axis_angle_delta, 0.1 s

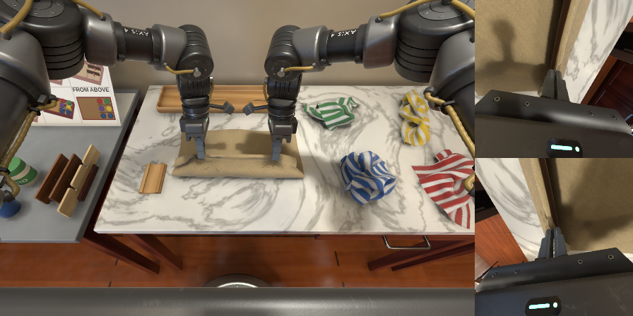R 498 -110 885, -34 0 -94, 94 -1 -34, 4. L 502 106 885, -34 0 -94, -94 1 34, 2. Base. Head 0 54. Camera 123 0 1393, 58 0 -81, 0 -100 0

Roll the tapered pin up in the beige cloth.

right position: 1.2 -0.1 -0.3; rotation: 0.00 1.00 0.00 2.0; gripper: 0.0
left position: 1.1 0.0 -0.4; rotation: 0.00 1.00 0.00 1.5; gripper: 0.0
base: 0.0 0.0 0.0
head: 0.1 0.0
